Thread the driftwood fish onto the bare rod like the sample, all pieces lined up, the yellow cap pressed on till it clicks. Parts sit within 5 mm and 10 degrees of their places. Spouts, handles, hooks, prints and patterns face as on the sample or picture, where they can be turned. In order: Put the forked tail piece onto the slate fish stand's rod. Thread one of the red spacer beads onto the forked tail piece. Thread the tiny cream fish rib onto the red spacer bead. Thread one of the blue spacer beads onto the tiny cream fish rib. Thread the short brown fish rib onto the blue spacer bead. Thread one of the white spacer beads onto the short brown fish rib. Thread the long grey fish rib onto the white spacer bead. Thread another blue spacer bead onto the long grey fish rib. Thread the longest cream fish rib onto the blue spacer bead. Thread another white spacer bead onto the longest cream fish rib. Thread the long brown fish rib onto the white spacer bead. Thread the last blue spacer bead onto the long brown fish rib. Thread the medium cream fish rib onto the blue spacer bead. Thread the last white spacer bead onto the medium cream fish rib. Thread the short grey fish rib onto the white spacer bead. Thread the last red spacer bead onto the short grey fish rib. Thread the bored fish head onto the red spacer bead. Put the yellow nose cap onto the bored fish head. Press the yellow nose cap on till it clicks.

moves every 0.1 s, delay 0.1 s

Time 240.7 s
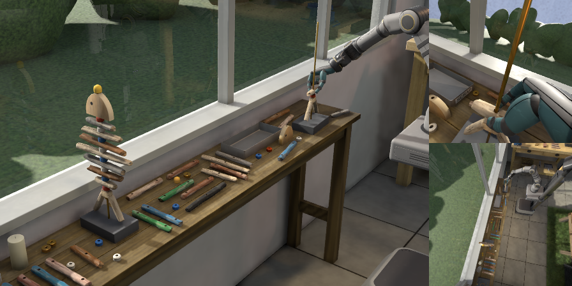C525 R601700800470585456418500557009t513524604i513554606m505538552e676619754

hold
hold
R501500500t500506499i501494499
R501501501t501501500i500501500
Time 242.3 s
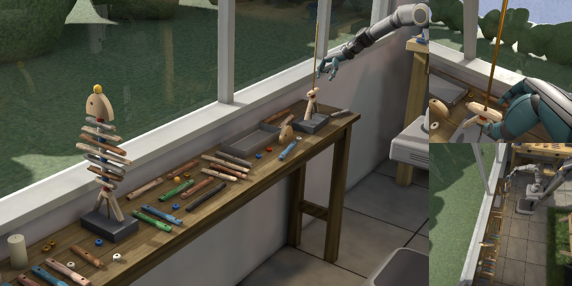C525 R612685800466585459422500563024t512514604i513565606m505537562e685611747

R484502452500510500500
R470510452499511499500
R461515455499512499500
R456517458500513500500
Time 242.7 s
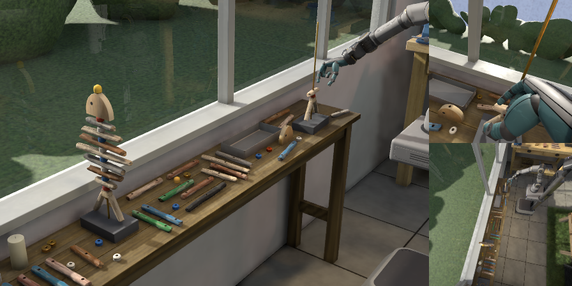C525 R604687781461585464433500574024t512514604i513565606m505536562e690606735

R453518461500513500500
R452519463500513500500
R452520465500513500500e473512511
R452520465500513500500e469516513
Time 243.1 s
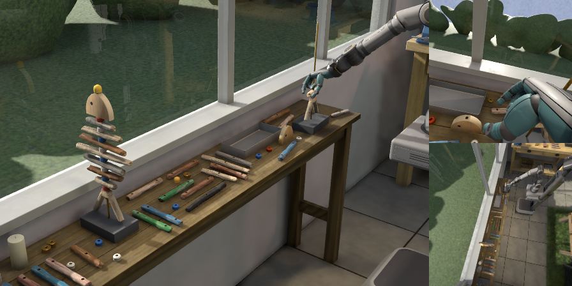C525 R589693769456585470444500583024t512514604i513565606m505536562e684608735

R452519465500513501500
R453520463500512501500
R454522462500512500500
R456524461500512500500
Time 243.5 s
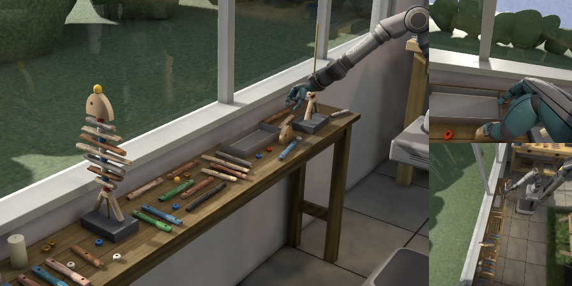C525 R570701755452585478459500591024t512514604i513565606m505536562e668616738

R461526460500513500500
R465529458501513501500
R470534458501513501500
R474539460500512501500
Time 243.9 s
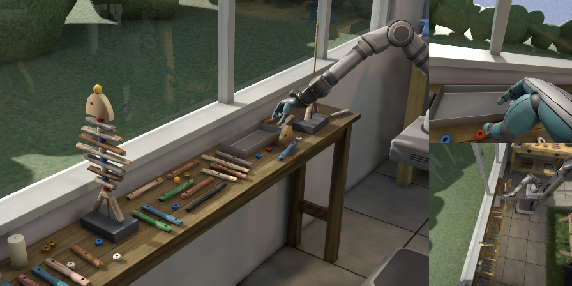C525 R556712740449585486474500597024t512514604i513565606m505536562e653629733

R478542468500510500500
R480541477500507500500
R483535486500504500500
R488526492500502501500
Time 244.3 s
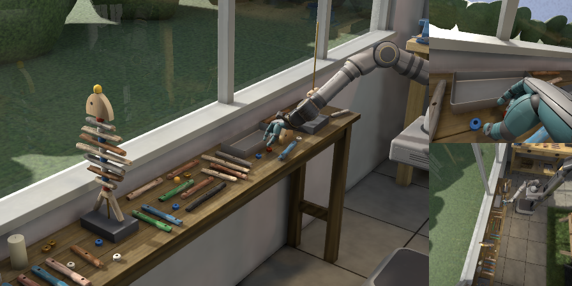C525 R549725731449585491484500599024t512514604i513565606m505536562e644642728

R493515497
hold
hold
hold
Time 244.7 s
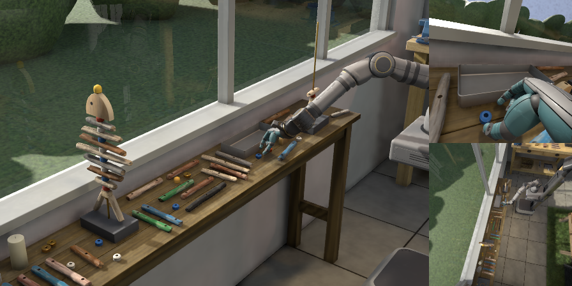C525 R546731730448585492485500599024t512514604i513565606m505536562e641650726

R496507499t500503500i500496499
R491514499t500505500i500494499
R490516499i500495500
R492512500t500504500i500496500
Rt500504500i500496500
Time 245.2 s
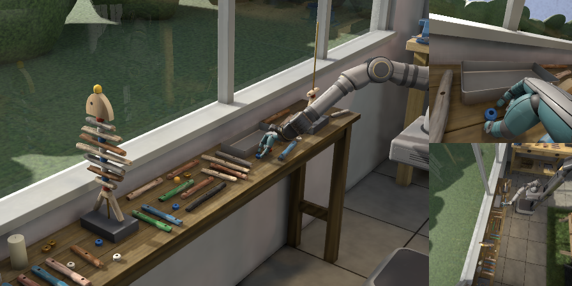C525 R544735729448585492485500599017t512518604i513560605m505536562e639656724

Ri500496500
Rt500504500i500496500
Rt500504500i500496500
Rt500504500i500496500
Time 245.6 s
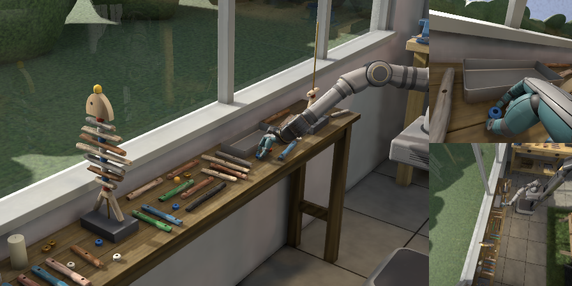C525 R543736729448585492485500599012t513522604i513556605m505536562e639657724

Rt500499500i500499500
Rt501504499i501495499m500500499
Rt501509497i502491497m500500497
Rt501512497i502489497
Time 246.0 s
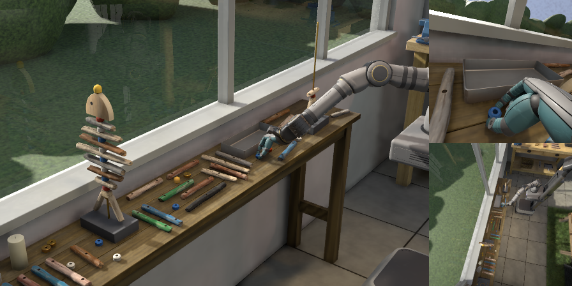C525 R543736729448585492485500599010t513523604i513554605m505536562e639657724

R500498500i501490497m500500497
R500488500t501512497i501489497m500500497
R501475501
R504459506t501511497m500500497
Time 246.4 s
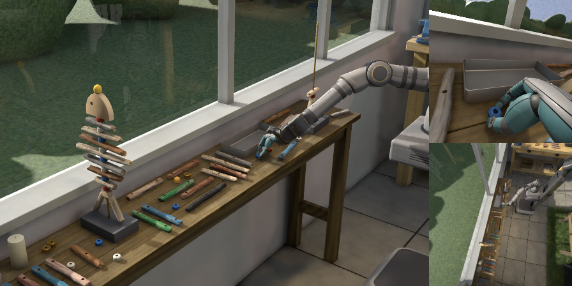C525 R543734729448585492485500599008t513525604i513553605m505536558e640655725

R508448511
R513442518500502500500
R517442524500505500500m500500498
R520445529500509500500
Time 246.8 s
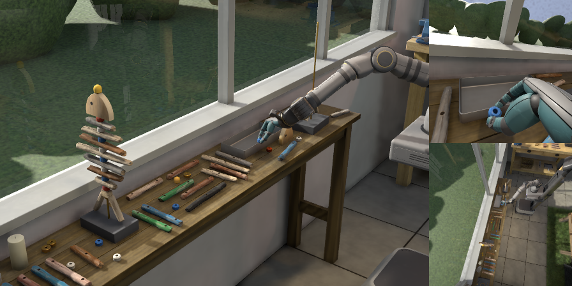C525 R545718732447585492485500599008t513525604i513553605m505536555e643644728

R522447531500511499500
R523449533500512499500m500501499
R524450534500512499500
R525450534500512500500
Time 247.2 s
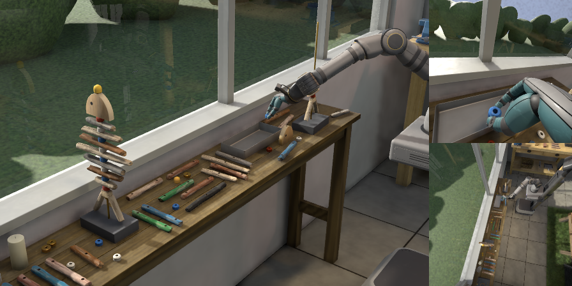C525 R553699743447585499497500600008t513525604i513553605m506537554e651631732

R525450534500512500500
R526451534500512500500
R527452534500512500500
R528452535500512500500
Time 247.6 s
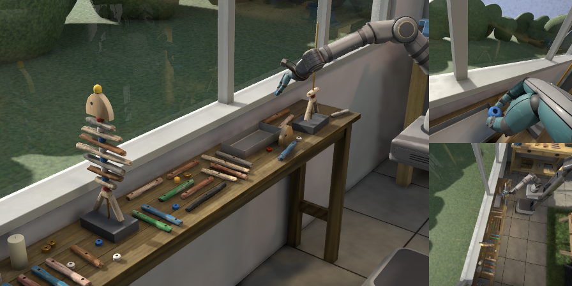C525 R563680757447585507514500599008t513525604i513553605m506537553e663620735

R529452535500512500500
R529452534500512499500
R529453533500512499500
R528452532500512500500
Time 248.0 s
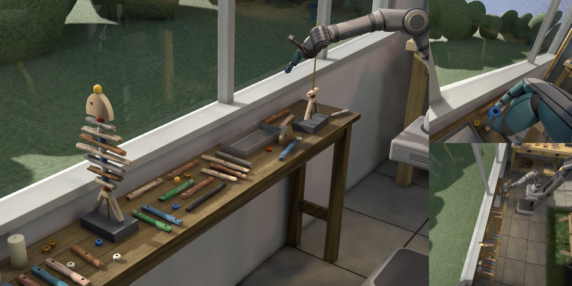C525 R573662769449585515528500596008t513525604i513553605m506537553e671614736

R529452532500512500500
R529451533500510500500
R529452533500508500500
R531454535
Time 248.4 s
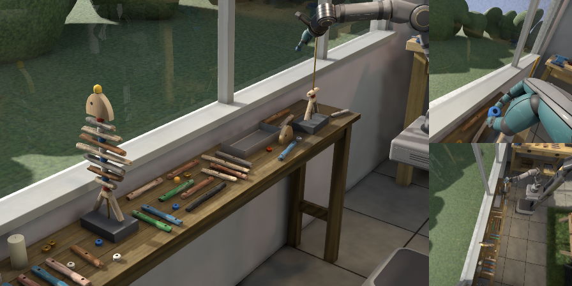C525 R583645780451585521541500591008t513525604i513553605m506537553e676611736

R532457536
R533463536
R531470535
R526479529
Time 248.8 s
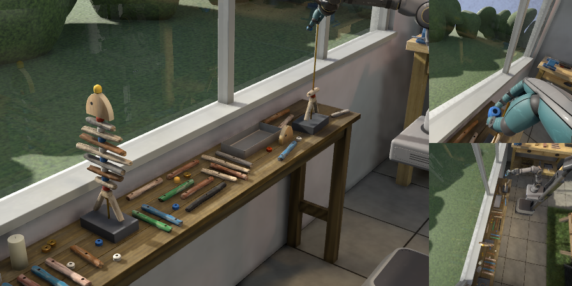C525 R593632791452585523543500590008t513525604i513553605m506537553e681609736

R520487522
R512494513
hold
hold
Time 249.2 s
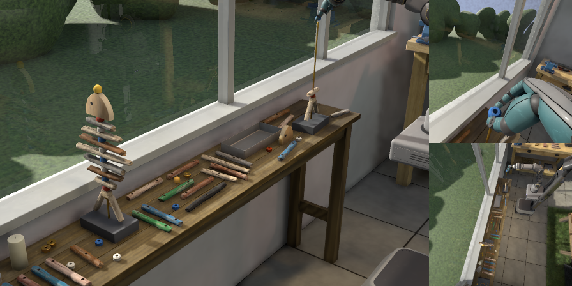C525 R601626799452585523543500590008t513525604i513553605m506537553e685608736

R500500501
hold
R500500501
R500502501
R499504502
R499505502
R500505501
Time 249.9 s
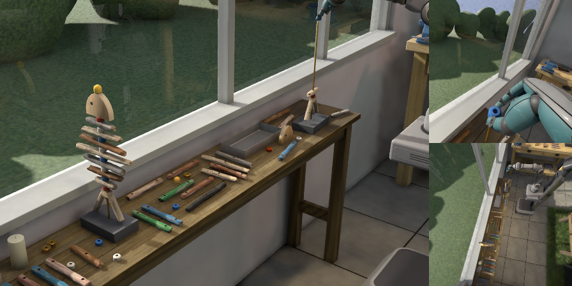C525 R602627800452585523543500590008t513525604i513553605m506537553e685608736

R500505501
R500505501
R500505501
R500505501
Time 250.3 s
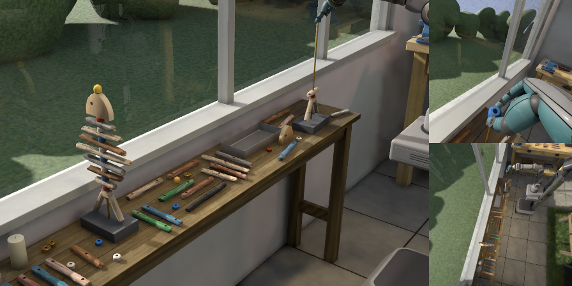C525 R601628800452585523543500590008t513525604i513553605m506537553e686608736

hold
hold
hold
R501511500
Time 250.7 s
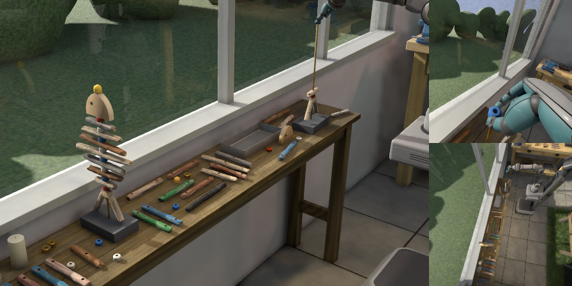C525 R601630800452585523543500590008t513525604i513553605m506537553e686608736

R501524500
R500541501
R500553501
R500562501
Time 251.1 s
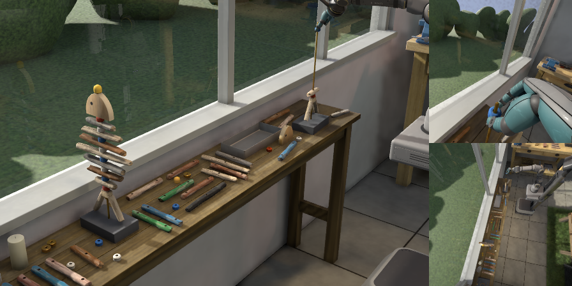C525 R601639800452585523543500590008t513525604i513553605m506537553e687607735

R501565500
R501566500
R500566500
R500566500
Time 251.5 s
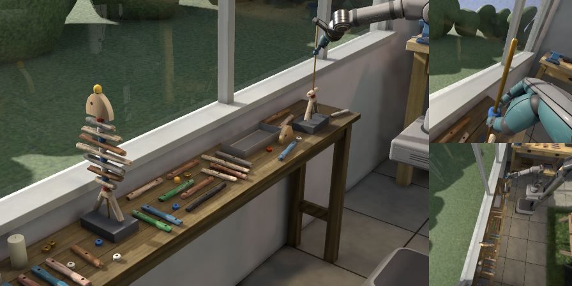C525 R601663800452585523543500590008t513525604i513553605m506537553e686607736

R500565501
R501560500
R500553500
R501542500
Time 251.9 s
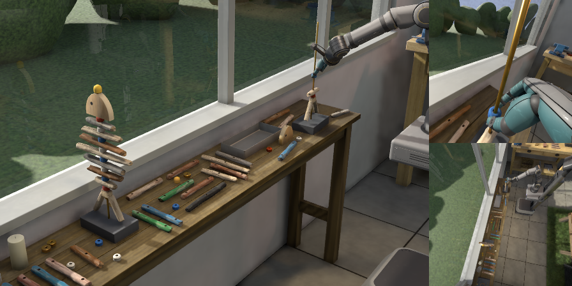C525 R601685800452585523543500590008t513525604i513553605m506537553e681610740

R500530500
R501517501
hold
hold
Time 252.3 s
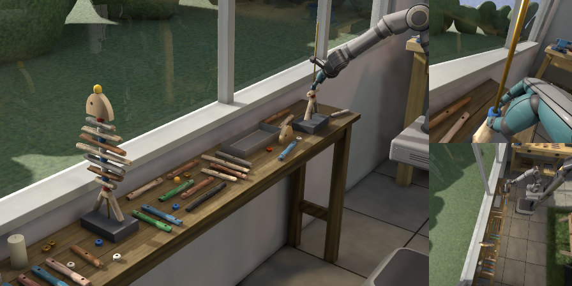C525 R602696800452585523543500590008t513525604i513553605m506537553e676613743

hold
R500501500t501508498i501491497
R500502500t500503499i500497499
Rt500499500i500501500
Rt500499500i500501500
